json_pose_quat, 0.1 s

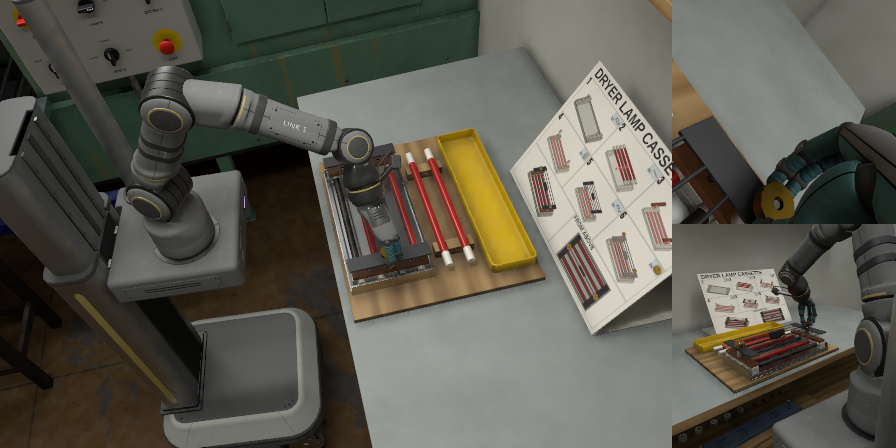R 489 -164 100, -1 0 -100, 26 -97 -1, 22, tips 12 23 104, 19 57 105, 5 58 105. Base. Camera 460 -816 1009, -6 63 -78, 99 -8 -13
{"arm": {"position": [0.489, -0.164, 0.100], "rotation": [0.003, -0.991, -0.131, 0.003], "gripper": 0.022, "thumb": [0.012, 0.023, 0.104], "index": [0.019, 0.057, 0.105], "middle": [0.005, 0.058, 0.105]}, "base": [0.000, 0.000, 0.000]}

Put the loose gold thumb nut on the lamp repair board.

{"arm": {"position": [0.488, -0.163, 0.103], "rotation": [0.002, -0.908, -0.419, 0.002], "gripper": 0.007, "thumb": [0.014, 0.039, 0.100], "index": [0.018, 0.048, 0.103], "middle": [0.005, 0.051, 0.102]}}
